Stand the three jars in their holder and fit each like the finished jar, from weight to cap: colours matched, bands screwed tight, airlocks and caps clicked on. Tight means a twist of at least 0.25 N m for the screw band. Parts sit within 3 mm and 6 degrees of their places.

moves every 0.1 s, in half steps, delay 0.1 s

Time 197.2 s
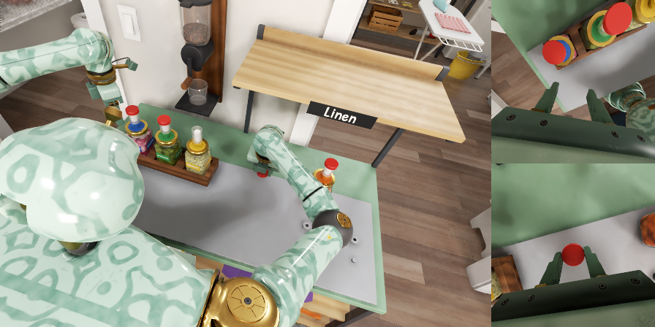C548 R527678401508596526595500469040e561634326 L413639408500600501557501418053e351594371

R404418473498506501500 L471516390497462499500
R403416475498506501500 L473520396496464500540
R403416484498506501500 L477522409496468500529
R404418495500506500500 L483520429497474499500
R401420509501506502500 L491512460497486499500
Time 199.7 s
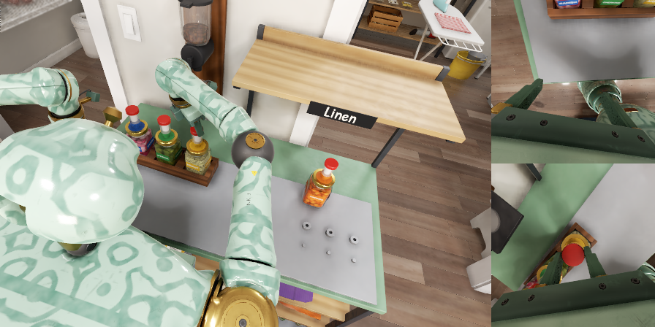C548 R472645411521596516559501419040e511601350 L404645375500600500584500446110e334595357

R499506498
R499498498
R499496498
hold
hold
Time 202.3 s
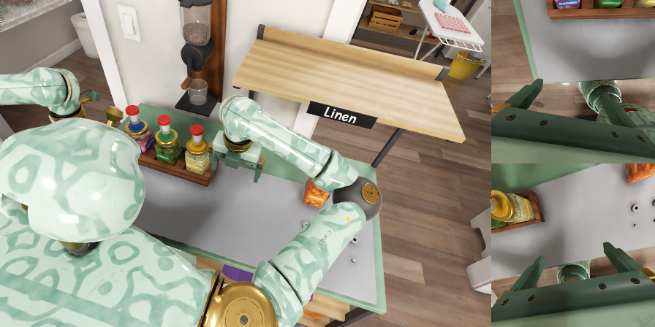C548 R505640363502600509597500475110e563604326 L404645376500600500584500446110e334595357

R562518409487466501500
R552518424488470499500
R538516443490478498500
R521508469493488499500
hold
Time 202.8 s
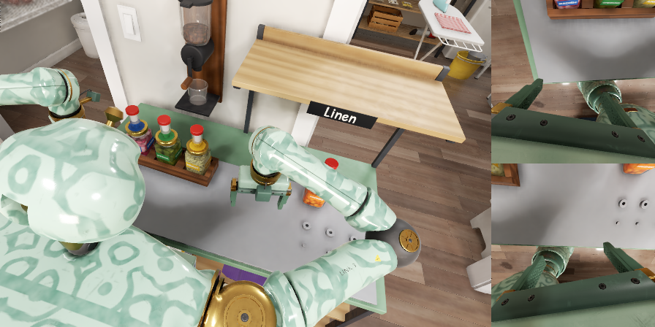C548 R518645344500600501600500501110e577609307 L404645376500600500584500446110e334595357

hold
R499500498500500500500
hold
hold
R500500500
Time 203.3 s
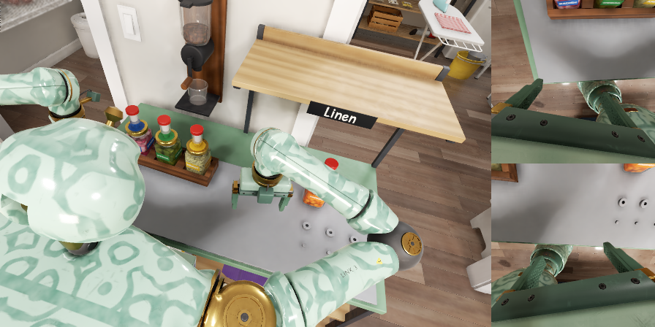C548 R519645343500600500600500502110e578609305 L404645376500600500584500446110e334595357

hold
hold
hold
hold
hold
hold
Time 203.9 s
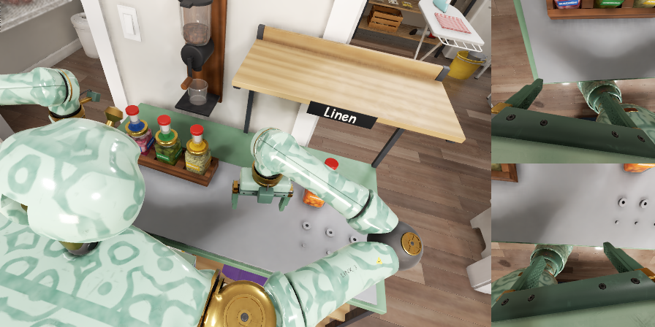C548 R519645343500600500600500502110e578609305 L404645376500600500584500446110e334595357

hold
hold
hold
hold
hold
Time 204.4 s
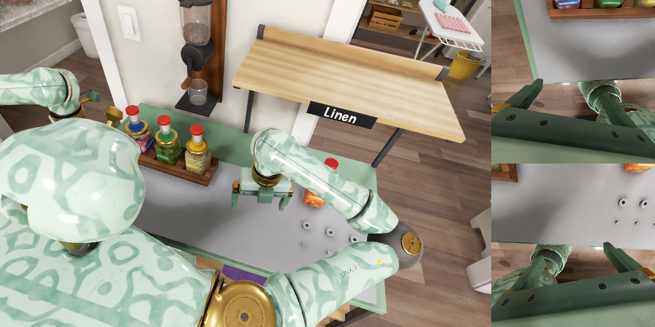C548 R519645343500600500600500502110e578609305 L404645376500600500584500446110e334595357

done
